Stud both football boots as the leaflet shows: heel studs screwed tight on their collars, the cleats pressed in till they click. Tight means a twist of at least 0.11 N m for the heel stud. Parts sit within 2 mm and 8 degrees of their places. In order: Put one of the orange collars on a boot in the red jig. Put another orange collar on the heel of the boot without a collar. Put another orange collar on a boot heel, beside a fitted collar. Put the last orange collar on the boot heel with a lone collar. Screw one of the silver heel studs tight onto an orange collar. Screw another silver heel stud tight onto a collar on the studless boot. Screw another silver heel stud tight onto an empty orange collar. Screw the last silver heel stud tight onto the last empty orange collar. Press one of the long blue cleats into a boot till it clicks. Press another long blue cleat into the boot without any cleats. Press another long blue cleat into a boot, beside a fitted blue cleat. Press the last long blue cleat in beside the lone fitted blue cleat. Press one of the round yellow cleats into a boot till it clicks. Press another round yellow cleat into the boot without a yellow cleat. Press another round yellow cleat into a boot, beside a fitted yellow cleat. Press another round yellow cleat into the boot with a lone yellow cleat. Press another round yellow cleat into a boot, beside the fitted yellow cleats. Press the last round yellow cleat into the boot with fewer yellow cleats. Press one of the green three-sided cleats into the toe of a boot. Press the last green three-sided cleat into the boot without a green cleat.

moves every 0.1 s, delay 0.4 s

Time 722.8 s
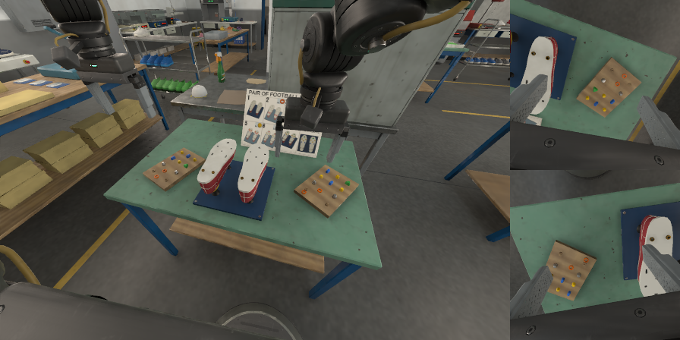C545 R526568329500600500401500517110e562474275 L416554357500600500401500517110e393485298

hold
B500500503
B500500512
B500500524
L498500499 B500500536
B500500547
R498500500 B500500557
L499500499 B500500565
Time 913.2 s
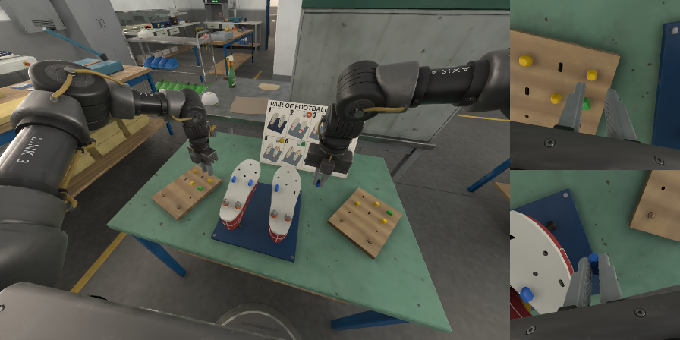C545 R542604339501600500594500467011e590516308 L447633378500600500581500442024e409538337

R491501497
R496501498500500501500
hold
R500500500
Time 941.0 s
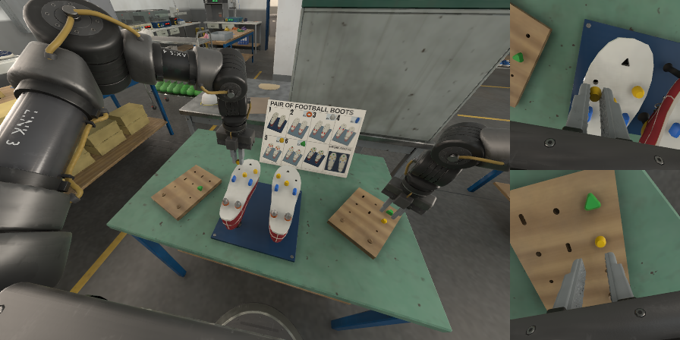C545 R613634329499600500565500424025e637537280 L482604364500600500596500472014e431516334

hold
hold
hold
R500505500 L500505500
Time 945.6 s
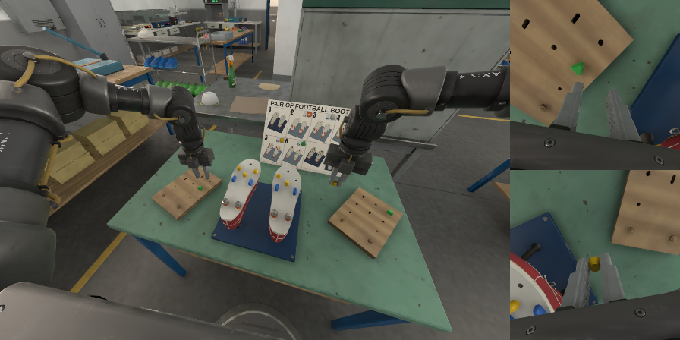C545 R557606343500600500592500461014e600516304 L444628366500600499599500489029e400531333

R473500507 L498508500e497512501
R482501505 L499505500e498510501
R489501503 Le497507500
R493501502
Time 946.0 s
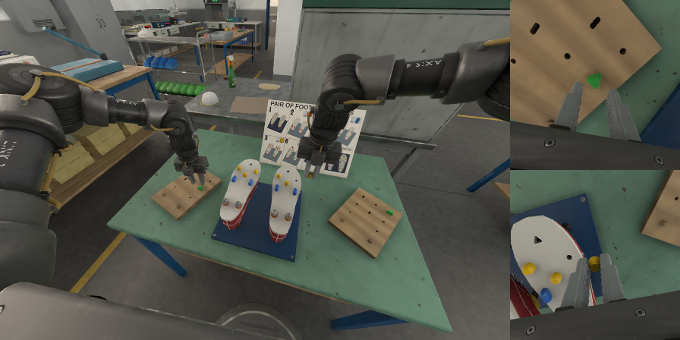C545 R539603348500600500596500472014e584516309 L439636367500600500599500489029e397537333

R497501501 L500500499
hold
hold
hold
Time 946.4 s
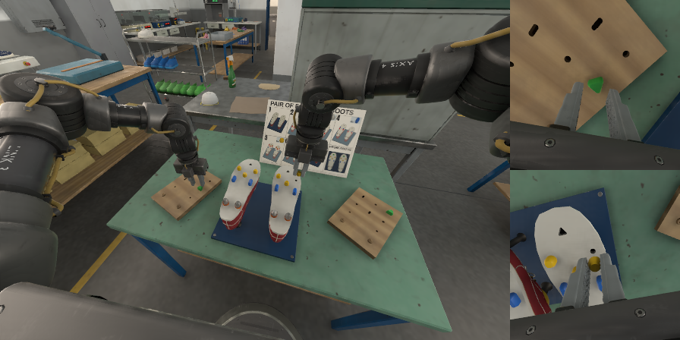C545 R533604349500600500596500472014e578516311 L438637367500600500599500489029e395540333

hold
R500505500 L500505500
R500510500 L500510500
R500514500 L500513500
R500513500 L500513500
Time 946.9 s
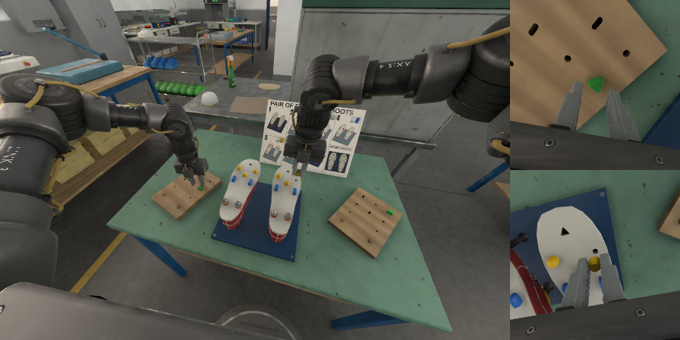C545 R532604350500600500596500472014e578516311 L438637367500600500599500489029e395540333

R500511500 L500511500500499500500
R500509500 L501508500
R500509499 L501505500
R500509499500499500500 L501503500
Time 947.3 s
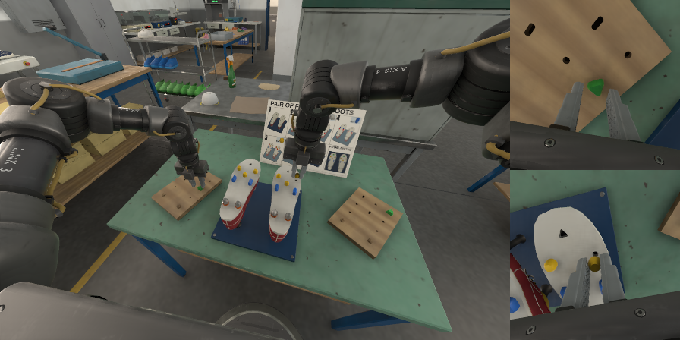C545 R532608350500600500596500472014e578519312 L438641367500600500599500489029e396542334

R500510500 L500502500
R500512500
R500513500
hold
